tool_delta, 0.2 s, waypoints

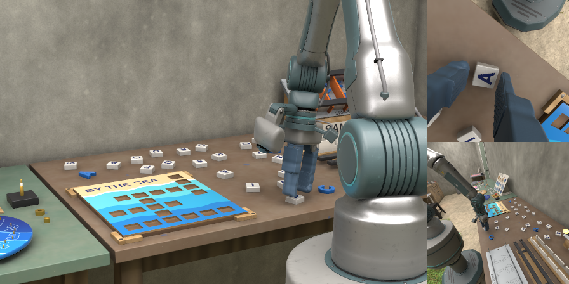R 168 496 1444, -11 98 -13, -66 -17 -73, 37. Base. Camera 528, 0 26 97, 100 0 0

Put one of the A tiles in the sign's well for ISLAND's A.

R501498512500500500500
